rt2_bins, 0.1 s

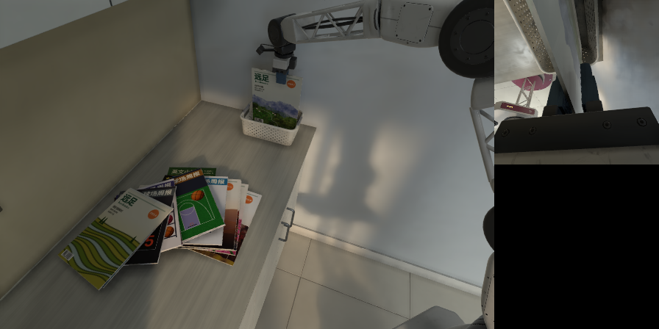R 995 74 255, 7 -8 -99, 70 -71 10, 14. Camera 100 603 781, 66 -28 -69, -39 -92 1

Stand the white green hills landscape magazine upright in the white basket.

0 130 126 128 125 124 128 207
